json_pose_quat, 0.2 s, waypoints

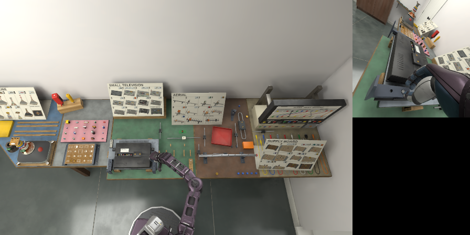R 492 171 880, -3 0 -100, 17 98 0, 12, tips 13 27 105, 21 52 105, 5 51 105, -8 34 52, -18 33 47. Base. Camera 141 -98 2472, 41 13 -90, 33 -95 1
{"arm": {"position": [0.492, 0.171, 0.880], "rotation": [0.018, -0.088, -0.996, 0.000], "gripper": 0.012, "thumb": [0.013, 0.027, 0.105], "index": [0.021, 0.052, 0.105], "middle": [0.005, 0.051, 0.105], "ring": [-0.008, 0.034, 0.052], "little": [-0.018, 0.033, 0.047]}, "base": [0.000, 0.000, 0.000]}

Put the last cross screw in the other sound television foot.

{"arm": {"position": [0.496, 0.164, 0.911], "rotation": [0.018, -0.096, -0.995, -0.001], "gripper": 0.013, "thumb": [0.013, 0.026, 0.105], "index": [0.020, 0.052, 0.105], "middle": [0.005, 0.052, 0.106], "ring": [-0.008, 0.034, 0.054], "little": [-0.018, 0.033, 0.048]}}
